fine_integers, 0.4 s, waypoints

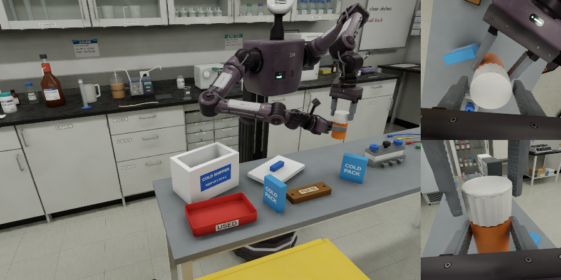R 495 -8 219, 34 91 -23, 94 -34 1, 54. L 496 -4 271, 0 1 -100, -99 -10 0, 68. Base. Camera 1179 -957 629, -82 41 -40, 46 89 -3
49459,-770,21917,-16558,-11665,-13235,5440,49613,-368,27076,-23275,21014,107,6808,0,0,0

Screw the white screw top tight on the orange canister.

49451,-824,21945,-16550,-11656,-13241,4479,49652,-375,27106,-29752,9834,24,6808,-1,0,0
